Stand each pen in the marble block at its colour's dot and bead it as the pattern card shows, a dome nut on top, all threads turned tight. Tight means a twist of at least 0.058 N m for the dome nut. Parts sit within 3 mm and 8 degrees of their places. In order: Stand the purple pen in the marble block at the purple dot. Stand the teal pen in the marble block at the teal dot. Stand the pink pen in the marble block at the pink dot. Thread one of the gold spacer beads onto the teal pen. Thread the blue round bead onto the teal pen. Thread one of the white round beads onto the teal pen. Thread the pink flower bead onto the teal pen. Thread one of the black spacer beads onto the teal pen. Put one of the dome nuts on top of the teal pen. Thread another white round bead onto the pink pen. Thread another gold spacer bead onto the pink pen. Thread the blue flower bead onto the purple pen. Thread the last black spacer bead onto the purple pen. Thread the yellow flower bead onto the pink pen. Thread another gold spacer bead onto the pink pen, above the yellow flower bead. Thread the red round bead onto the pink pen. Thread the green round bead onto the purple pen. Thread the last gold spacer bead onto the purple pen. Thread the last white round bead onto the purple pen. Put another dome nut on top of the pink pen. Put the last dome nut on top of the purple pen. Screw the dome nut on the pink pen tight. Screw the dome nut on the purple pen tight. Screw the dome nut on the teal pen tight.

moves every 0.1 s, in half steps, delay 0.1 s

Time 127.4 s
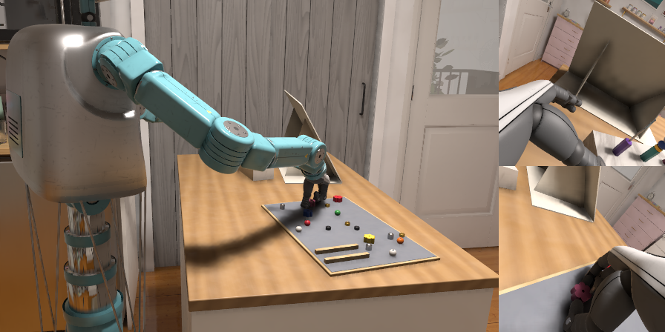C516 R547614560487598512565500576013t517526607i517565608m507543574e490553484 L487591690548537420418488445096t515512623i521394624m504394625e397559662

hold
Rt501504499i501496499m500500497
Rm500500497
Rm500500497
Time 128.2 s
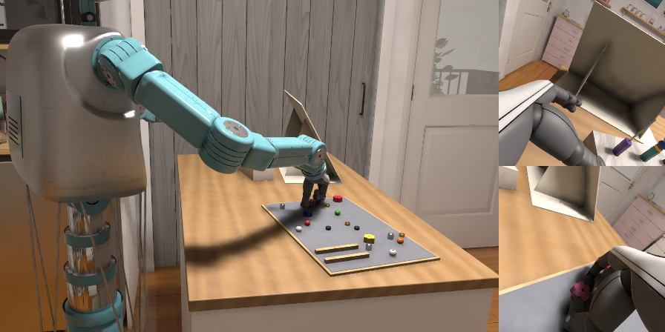C516 R547613560487598512565500576011t518528606i518565608m507544566e491552484 L487591690548537420418488445096t515512623i521394624m504394625e398559662

R501456501
R500434503
R498410504
R495396507499502501500
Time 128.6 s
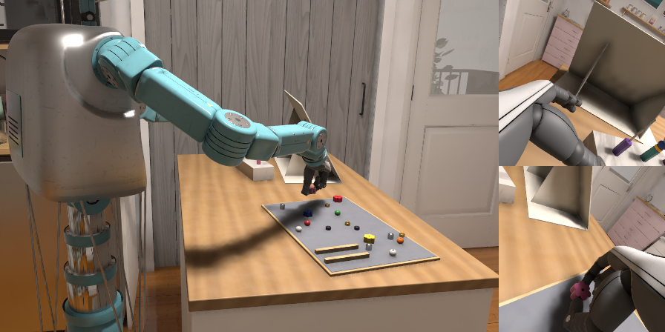C516 R547600560487598512565499576011t518528606i518565608m507544565e492547481 L487591690548537420418488445096t515512623i521394624m504394625e398559662

R497388508
R497386508
R497386508501502501500
R497388508
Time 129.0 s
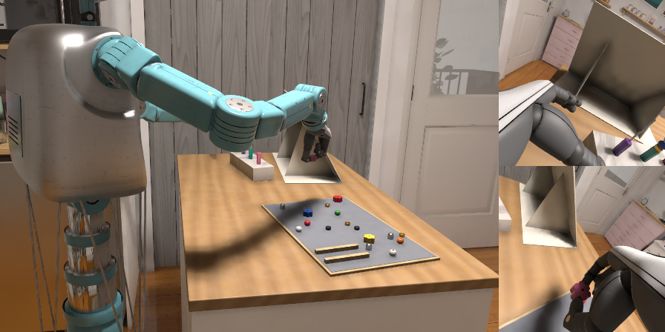C516 R546576562487598512566500575011t518528606i518565608m507544565e495539480 L487591690548537420418488445096t515512623i521394624m504394625e398559662

R495388510
R497388508500500500500
R497388508500502500500
R495390512
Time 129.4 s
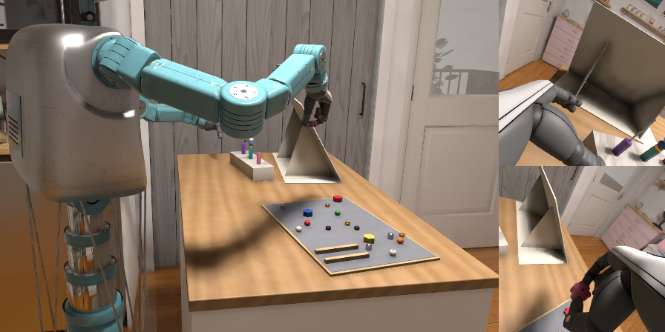C516 R546552564487598512567500574011t518528606i518565608m507544565e500533484 L487591690548537420418488445096t515512623i521394624m504394625e398559662

R487402533500502500500
R475420557500502500500
R465452581500504500500
R459482595500504500500
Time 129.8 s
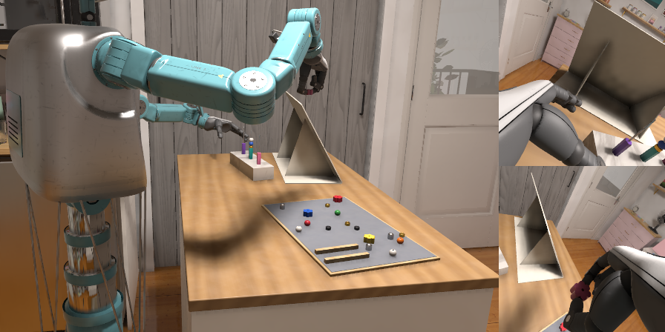C516 R541535575487598512568500573011t518528606i518565608m507544565e505528497 L487591690548537420418488445096t515512623i521394624m504394625e398559662

R455498604500504500500e517496576
R454500605500504500500
R453500603500504500500
R453500603500504500500
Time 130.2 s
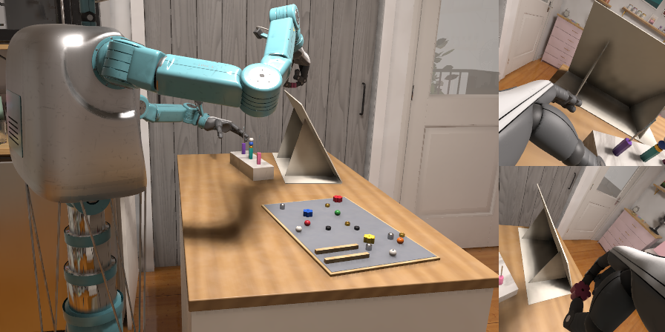C516 R531535597487598512571500571011t518528606i518565608m507544565e508527514 L487591690548537420418488445096t515512623i521394624m504394625e398559662

R455500604500504500500
R455500604501504499500
R454500602501504499500
R454500602501504499500
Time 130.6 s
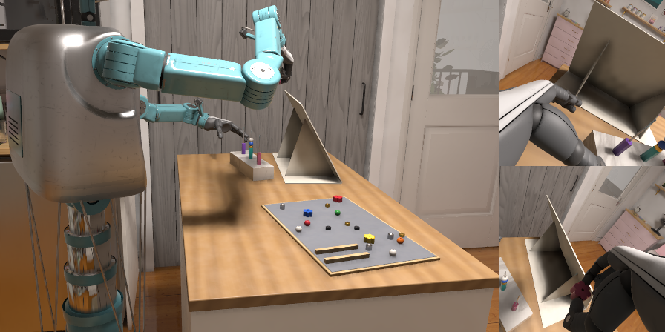C516 R521535619488599512573500569011t518528606i518565608m507544565e506525534 L487591690548537420418488445096t515512623i521394624m504394625e398559662

R454504602501506501500
R456514601
R464544583501504499500e472506559
R474576558e479528534
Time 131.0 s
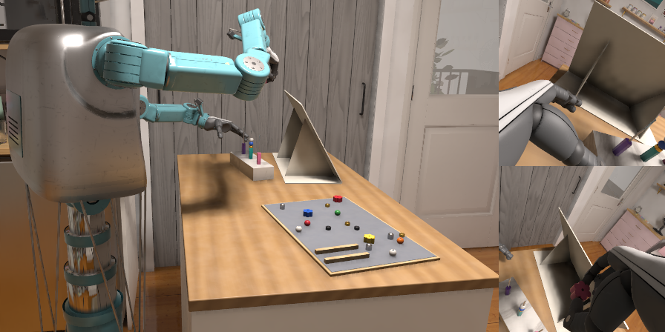C516 R511539639488598513575501566011t518528606i518565608m507544565e499524551 L487591690548537420418488445096t515512623i521394624m504394625e398559662

R485600535501502499500e485548510
R492610518
R493612514500502500500
R495610512500502500500
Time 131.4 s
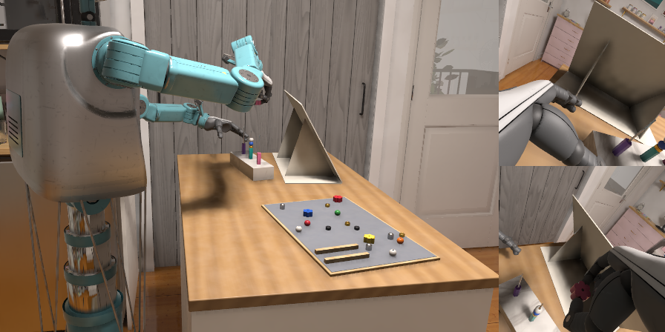C516 R509561645488599513576500565011t518528606i518565608m507544565e496535552 L487591690548537420418488445096t515512623i521394624m504394625e398558662

R494596511
R495574507
R498542504
Rt499501499i501495498m500501499
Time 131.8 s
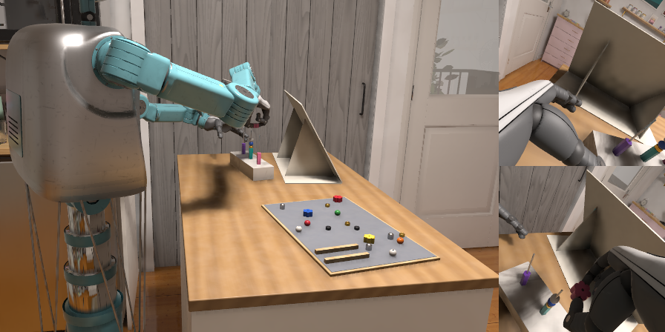C516 R508577647488598513576500565011t518528606i518565608m507544565e493543552 L487591690548537420418488445096t515512623i521394624m504394625e398558662

hold
hold
R494500508500502500500
R486502515
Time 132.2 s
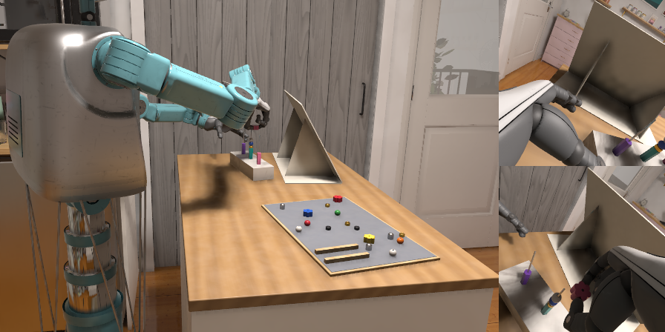C516 R507577647489598513577500564012t517528606i518564608m507545564e493543553 L487591690548537420418488445096t515512623i521394624m504394625e398558662

R483504517
R486504518
R491504511
R497504503
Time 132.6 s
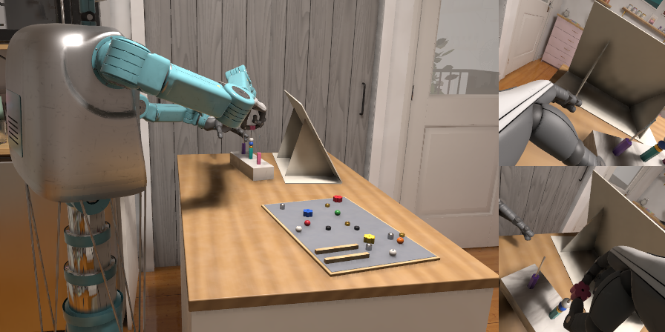C516 R504578651489598513577500564012t517528606i518564608m507545564e490543556 L487591690548537420418488445096t515512623i521394624m504394625e398558662

R500506500
R500506500
R500508500
R500506500
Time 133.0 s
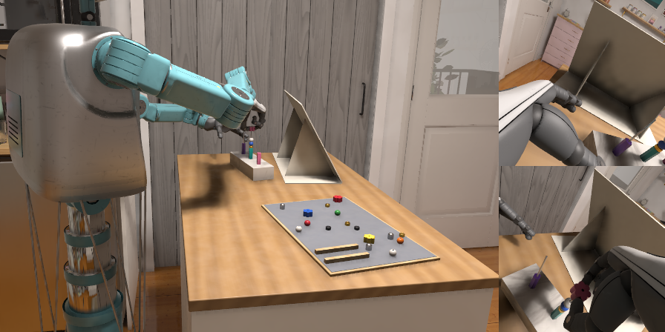C516 R504579651489598513577500564012t517528606i518564608m507545564e490543556 L487591690548537420418488445096t515512623i521394624m504394625e398558662

hold
hold
R500514500
R500524500
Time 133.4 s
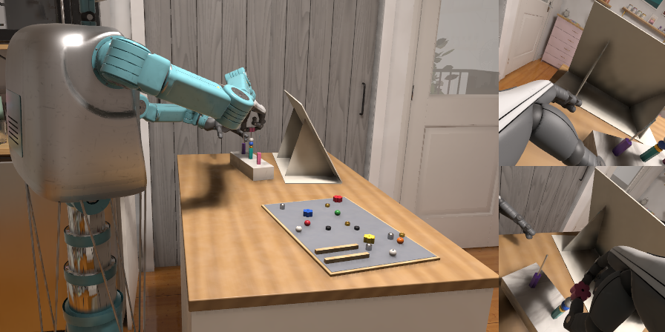C516 R505580651489598513577500564012t517528606i518564608m507545564e490544555 L487591690548537420418488445096t515512623i521394624m504394625e398558662

R500528500e500508494
R500522500
R501514499500502500500
hold
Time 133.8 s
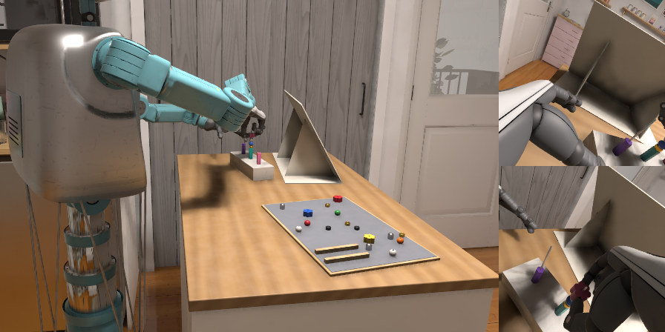C516 R505585650489598513577500564012t517528606i518564608m507545564e490546555 L487591690548537420418488445096t515512623i521394624m504394625e397559662

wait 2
Rt500501500i500498499
Rt500499500i500499500
Ri500501500
Rt500498500i500502500
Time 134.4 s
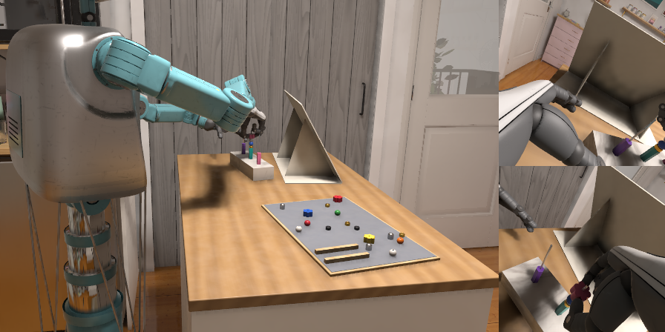C516 R504585650489598513577500564013t517527607i518565608m507545564e490546555 L487591690548537420418488445096t515512623i521394624m504394625e397559662

Rt500498500i500503500
Rt500497500i500503500
Rt499496500i499504500m500499504
Rt499498500m500500506
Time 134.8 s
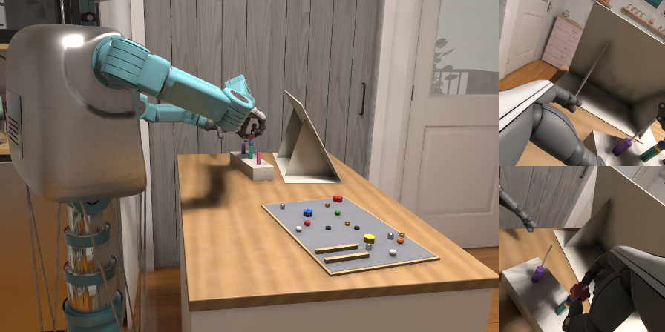C516 R504585650489598513577500564017t517524607i518568608m507545564e490546555 L487591690548537420418488445096t515512623i521394624m504394625e397559662

Rm500499507
Rm500500506
R500486500
R500460500
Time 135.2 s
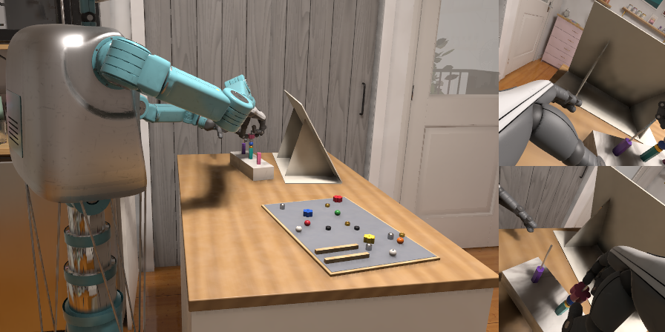C516 R504585650489598513577500564019t517523607i517571608m507543572e490545555 L487591690548537420418488445096t515512623i521394624m504394625e397559662

R500440500
R500432500m499500501
R502436493500502500500
R507448481500508500500
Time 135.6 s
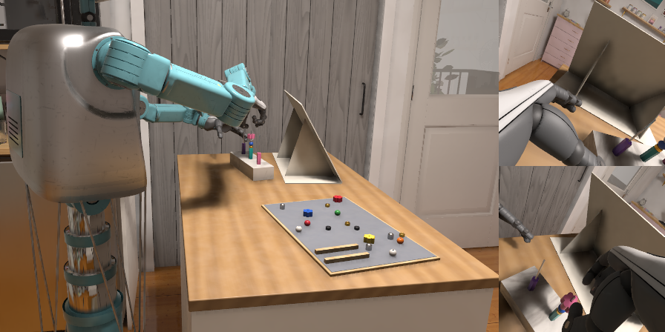C516 R505572650489598514577500563019t517523607i517571608m506544574e492540556 L487591690548537420418488445096t515512623i521394624m504394625e397559662

R512468462500518500500
R518484444500528500500e519502464
R520498432500536500500e521508457
R520504426500538500500
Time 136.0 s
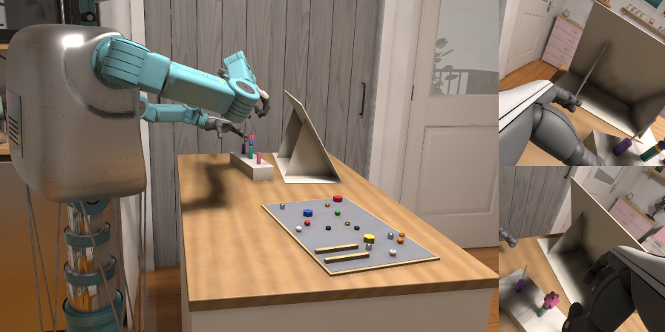C516 R508566641491598516586499550019t517523607i517571608m506544574e496540549 L487591690548537420418488445096t515512623i521394624m504394625e398559662

R523508423499536501500
R525512419499532501500
R527520412499530501500
R528526405499528501500
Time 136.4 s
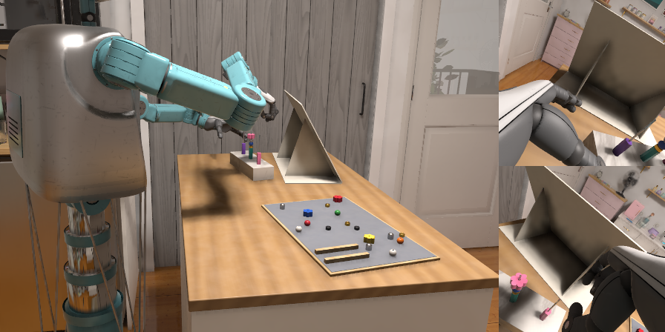C516 R513568625495598518596500527019t516523607i517571608m506544574e499544538 L487591690548537420418488445096t515512623i521394624m504394625e397559662

R530530401497528500500e509518423
R529532400497528500500e508514421
R530532401500528500500e504514419
R529532403500528500500
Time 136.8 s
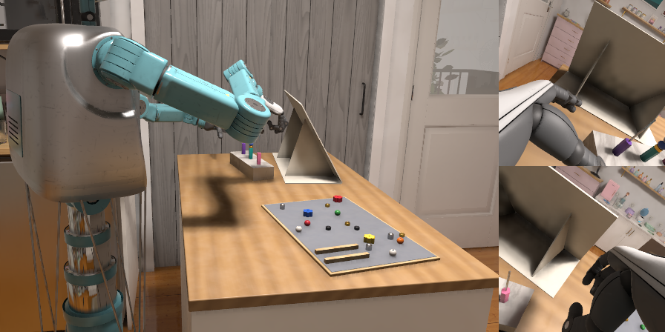C516 R520575603499598518600500507019t516523607i517571608m506544574e501548520 L487591690548537420418488445096t515512623i521394624m504394625e398559662

R529530403499528501500
R530532401499526501500
R530532401500526500500
R529532403499528499500e488494423
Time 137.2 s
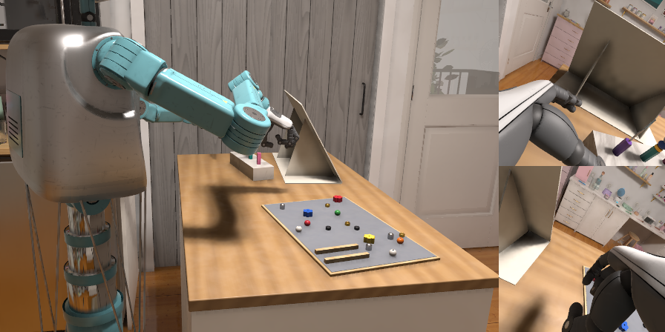C516 R526581583502598518599500487019t516523607i517571608m506544574e499550503 L487591690548537420418488445096t515512623i521394624m504394625e398559662

R529530403497528500500
R531530403499528501500
R531532403500528500500
R529532403500528500500
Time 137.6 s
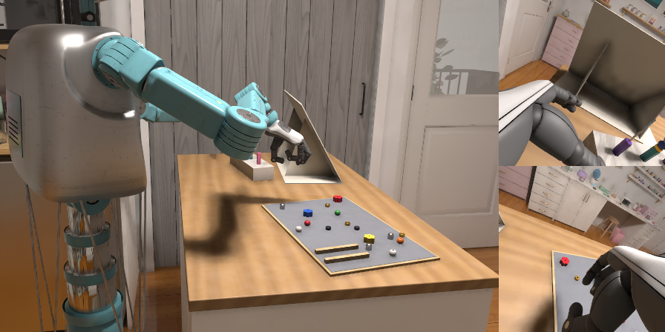C516 R533588562506598517594500466019t516523607i517571608m506544574e495548488 L487591690548537420418488445096t515512623i521394624m504394625e398559662

R529530403500528500500
R529530403500528500500
R530530401499528501500e483466448
R530530401497528500500
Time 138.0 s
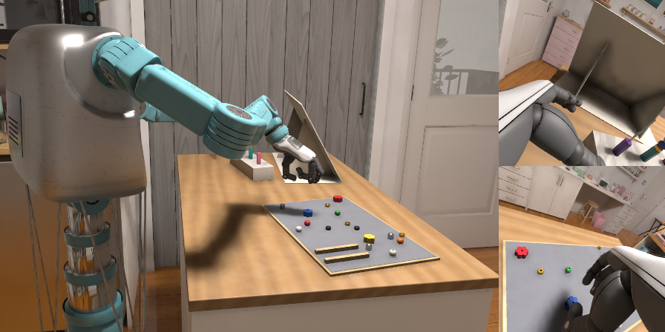C516 R540594541509598516585500448019t516523607i517571608m506544574e491542475 L487591690548537420418488445096t515512623i521394624m504394625e398559662

R529532403499528499500
R528538405500530500500
R525536417500530500500
R518532436500528500500
